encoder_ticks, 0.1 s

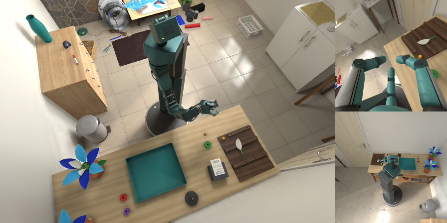R joints -52 25 123 93 -94 121, 132 429 347, -46 66 -60, 75 -7 -65, 27, tips 0 -22 152, 19 11 152, -19 11 152. Torso joints 683. Base. Camera 733 328 1478, -37 -16 -92, -38 93 -1
1453,2334,3449,3101,978,3420,27,0,-22,152,19,11,152,-19,11,152,683,0,0,2048

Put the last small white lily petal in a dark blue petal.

1451,2334,3450,3099,979,3420,27,0,-22,152,19,11,152,-19,11,153,683,32,2,2131
